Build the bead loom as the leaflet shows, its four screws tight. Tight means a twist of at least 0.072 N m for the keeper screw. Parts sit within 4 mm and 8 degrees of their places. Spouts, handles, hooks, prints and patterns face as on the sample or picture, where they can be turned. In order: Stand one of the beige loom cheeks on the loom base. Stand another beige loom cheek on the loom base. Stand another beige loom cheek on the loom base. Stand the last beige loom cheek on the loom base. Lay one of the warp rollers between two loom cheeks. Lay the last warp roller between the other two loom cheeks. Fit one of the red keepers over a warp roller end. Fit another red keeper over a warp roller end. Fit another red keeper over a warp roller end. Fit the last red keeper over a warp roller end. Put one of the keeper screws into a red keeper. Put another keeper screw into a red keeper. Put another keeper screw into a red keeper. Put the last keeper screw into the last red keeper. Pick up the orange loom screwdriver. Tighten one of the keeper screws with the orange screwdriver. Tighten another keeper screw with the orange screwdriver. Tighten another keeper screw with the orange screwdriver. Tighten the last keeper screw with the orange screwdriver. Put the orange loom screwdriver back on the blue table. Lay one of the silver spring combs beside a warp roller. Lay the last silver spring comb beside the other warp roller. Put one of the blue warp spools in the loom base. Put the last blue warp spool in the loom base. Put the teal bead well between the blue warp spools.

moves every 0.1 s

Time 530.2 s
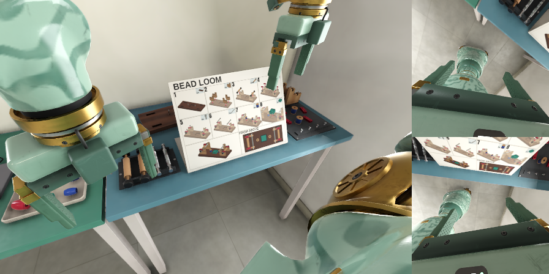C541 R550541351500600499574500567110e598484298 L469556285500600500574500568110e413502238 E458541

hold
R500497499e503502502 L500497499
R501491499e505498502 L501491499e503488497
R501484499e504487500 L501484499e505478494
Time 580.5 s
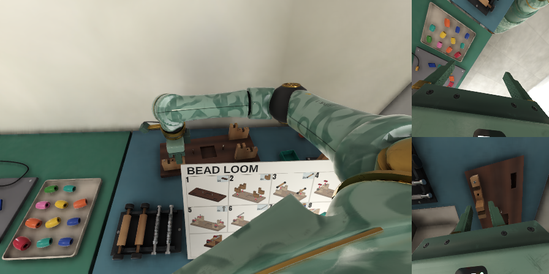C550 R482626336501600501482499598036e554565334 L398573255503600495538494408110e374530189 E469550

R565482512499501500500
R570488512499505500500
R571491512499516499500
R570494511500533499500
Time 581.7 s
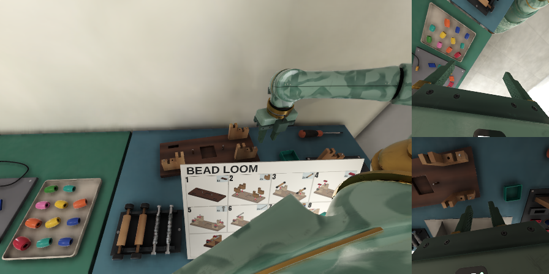C550 R554618347501600499597499525036e615539312 L398573255503600495538494408110e374530189 E469550

R550498501500554500500
R551499500500554499500
R553499499500554499500
R555499497500554500500e514480473
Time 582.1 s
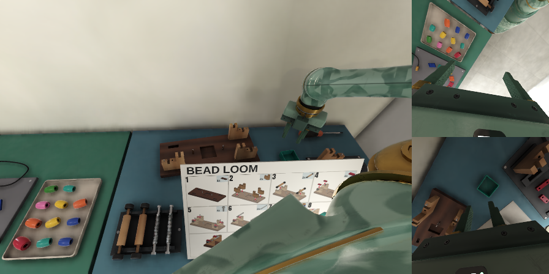C550 R578617347501600499581498441036e622530301 L398573255503600495538494408110e374530189 E469550

R558499495501554500500e513481471
R562501492501553499500
R563503489500545499500
R557506489500530500500
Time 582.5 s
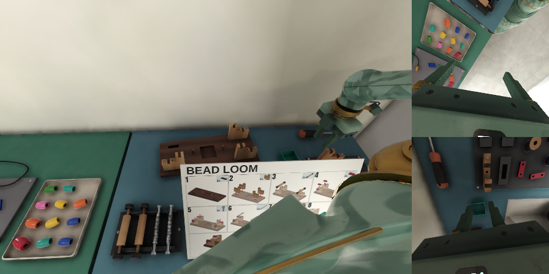C550 R603618345501600499519498402036e627522290 L398573255503600495538494408110e374530190 E469550

R545509490500515500500
R529512493
R515510496500501499500
R505506498
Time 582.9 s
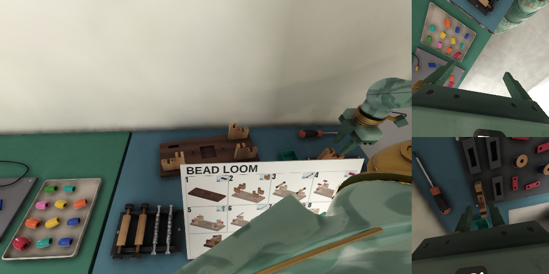C550 R617622342500600498505498400036e627520288 L398573255503600495538494408110e373530189 E469550

hold
hold
hold
R500510500
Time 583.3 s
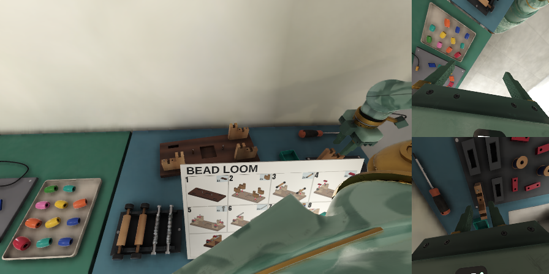C550 R617623341501600499505499400036e627521288 L398573255503600495538494408110e374530189 E469550

R499521499500500501500
R499531499
R500536499501500501500
R500534499
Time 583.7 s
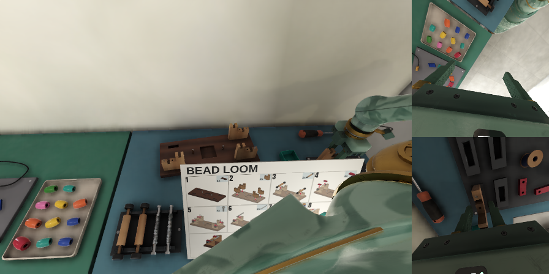C550 R617636341500600499505499400036e626526294 L398573255503600495538494408110e374530189 E469550

R500528499
R500519499
R500511500
R500505500
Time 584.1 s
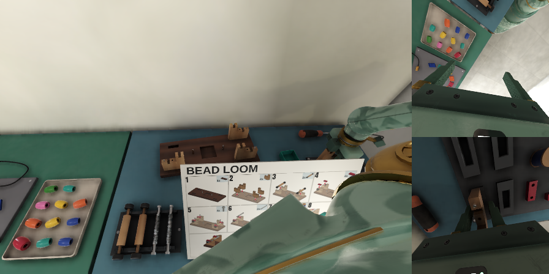C550 R617644341500600499505499400036e624530298 L398573255503600495538494408110e374530189 E469550

hold
hold
hold
R500499500500500500464
hold
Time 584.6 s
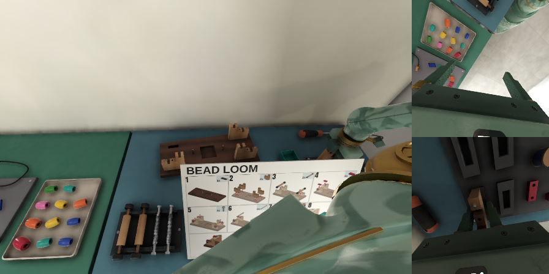C550 R617644341500600499505499400029e624531298 L398573255503600495538494408110e374530189 E469550

hold
hold
R499494500
R497484500
R486474501500496500500e506489486
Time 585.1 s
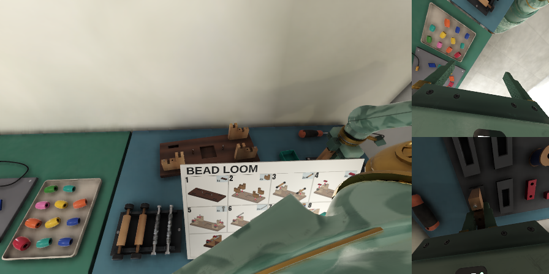C550 R616641341500600499505499400016e624529297 L398573255503600495538494408110e373530189 E469550

R467468504500489500500
R451467506500479500500
R441469507500469500500
R436472508499462500500
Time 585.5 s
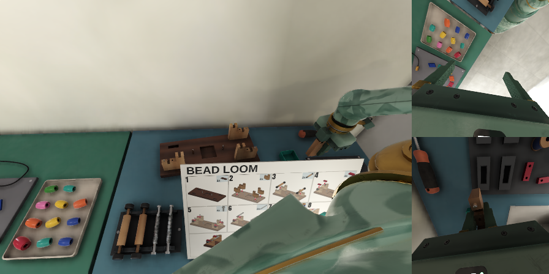C550 R598628343500600500533500406016e625527295 L398573255503600495538494408110e374530190 E469550

R434476508499457500500
R432479508499453501500
R432482508500451501500
R431485508500449501500
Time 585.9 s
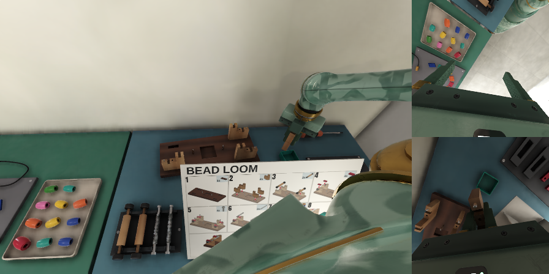C550 R574620346500600499579499439016e620533304 L398573255503600495538494408110e374530190 E469550

R431488508500447500500
R431490508500446500500
R431493509500446500500e457524540
R431497509500446501500
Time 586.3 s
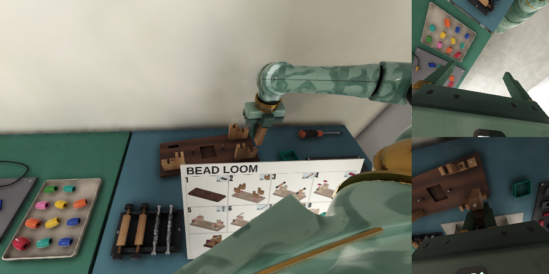C550 R545615349501600499599499511016e606545320 L398573255503600495538494408110e374530189 E469550

R430500509500446501500
R430504508500447500500
R430507508501449500500
R431511508501452501500
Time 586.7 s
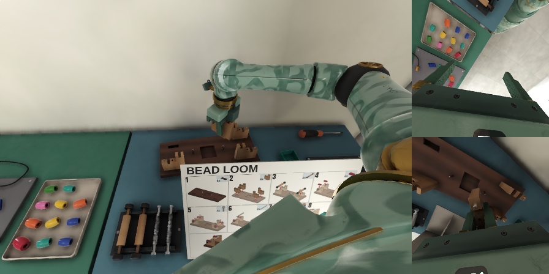C550 R513616353502600499555500583016e581553333 L398573255503600495538494408110e374530189 E469550

R432515508501454501500
R433519508501458501500
R435524508501462501500
R442529507501471501500
